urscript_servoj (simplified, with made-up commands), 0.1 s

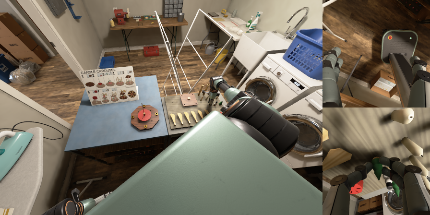R joints 3 55 48 50 -74 27, 292 -719 862, -17 -10 -98, 50 -86 0, 13, tips 0 -16 145, 12 14 146, -12 16 147. L joints -35 5 138 2 -102 92, 225 255 924, 0 4 -100, -3 -100 -4, 126, tips 0 75 145, 12 -74 147, -12 -74 147. Torso joints 846. Base. Camera 109 -46 1597, 45 -35 -82, -61 -79 0
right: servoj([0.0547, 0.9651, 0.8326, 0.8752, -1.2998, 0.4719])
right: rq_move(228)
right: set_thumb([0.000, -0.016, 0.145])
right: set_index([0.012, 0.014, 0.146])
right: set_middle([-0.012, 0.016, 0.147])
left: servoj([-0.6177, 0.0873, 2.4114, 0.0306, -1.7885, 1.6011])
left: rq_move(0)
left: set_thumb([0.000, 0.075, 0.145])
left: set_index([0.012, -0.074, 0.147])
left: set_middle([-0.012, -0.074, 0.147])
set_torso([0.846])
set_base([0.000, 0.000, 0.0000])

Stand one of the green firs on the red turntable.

right: servoj([0.0393, 0.9797, 0.8545, 0.8931, -1.3089, 0.4823])
right: rq_move(255)
right: set_thumb([0.000, -0.012, 0.144])
right: set_index([0.012, 0.012, 0.145])
right: set_middle([-0.012, 0.012, 0.145])
